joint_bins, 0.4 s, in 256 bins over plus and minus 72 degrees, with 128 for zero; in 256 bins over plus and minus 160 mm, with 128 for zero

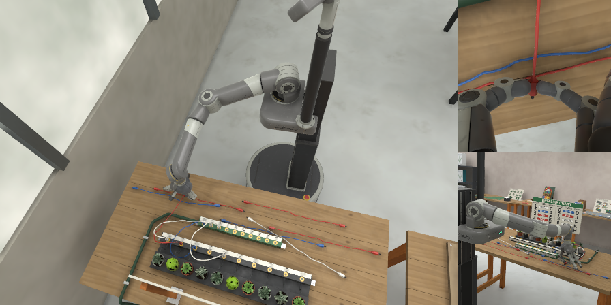R joints -14 101 83 69 105 -92 -48, 515 520 39, 8 3 -100, 95 -32 7, 7, tips 0 -18 158, 30 117 164, 0 12 160, -30 119 162. Torso joints 905. Base. Camera -3 1033 1547, 19 -47 -86, -97 -23 -9

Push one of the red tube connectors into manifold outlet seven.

132 114 123 162 110 126 175 0 128 130 126 128 126 130 128 125 126 128 126 129 139 128 128 128
